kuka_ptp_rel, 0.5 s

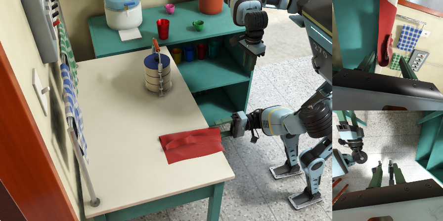R joints 126 28 -86 111 -81 95 -106, 434 -79 310, -1 0 -100, 18 -98 0, 30. L joints 102 14 -126 88 -23 -87 -141, 629 75 136, 100 -1 1, -1 0 100, 68. Torso joints 388. Base. Camera 1065 923 1145, -18 -70 -69, -96 28 -3

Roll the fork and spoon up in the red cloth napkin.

L: PTP_REL {A1 0.02, A2 -0.23, A3 0.19, A4 -1.19, A5 0.12, A6 1.03, A7 0.20}
